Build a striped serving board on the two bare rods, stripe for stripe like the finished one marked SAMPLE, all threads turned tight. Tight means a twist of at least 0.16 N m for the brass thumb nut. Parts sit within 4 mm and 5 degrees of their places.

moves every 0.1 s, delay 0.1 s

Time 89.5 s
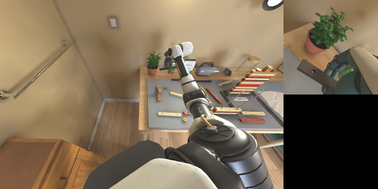C551 R555608416501600500470500595017t515531624i524563625m506563625r490542556l478542551e570590320 E471549

R511436485500486501500
R508449488500489500500
R506463491500492500500
R502480495
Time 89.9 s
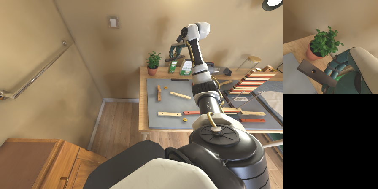C551 R559587411500600500454500589017t515531624i524563625m506563625r490542556l478542551e574580324 E471549

R501491497
hold
hold
hold
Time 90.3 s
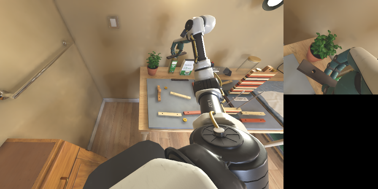C551 R560584410500600500452500588017t515531624i524563625m506563625r490542556l478542551e574579324 E471549

hold
B498500493
B494499479
B490498464
B486498451
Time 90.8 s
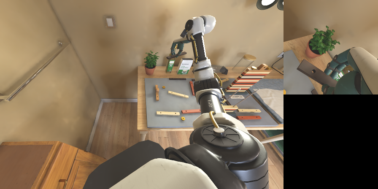C551 R560584410500600500452500588017t515531624i524563625m506563625r490542556l478542551e576579323 E471549

B482498440
B480497431
B479497426
B478497424
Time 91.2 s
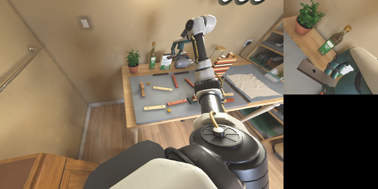C551 R560583410500600500452500588017t515531624i524563625m506563625r490542556l478542551e575579323 E471549

B478497426
B480497432
B483498439
B486498450
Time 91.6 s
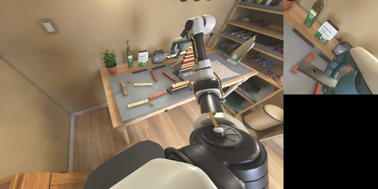C550 R560583411500600500452500588017t515531624i524563625m506563625r490542556l478542551e574579324 E471549

B490499464
B494499478
hold
hold
